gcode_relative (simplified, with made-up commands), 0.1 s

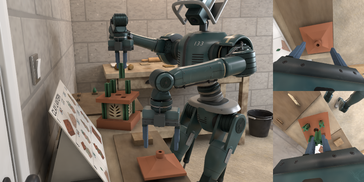R 439 -125 285, 0 0 -100, -64 77 0, 22. L 589 351 103, 1 0 -100, -68 73 -1, 84. Base. Camera 1089 965 479, -54 -81 -24, -83 56 -3

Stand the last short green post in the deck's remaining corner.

T1 G91 G1 X5.9 Y11.6 Z-12.5 A0.0 B0.0 C0.0 S15.7
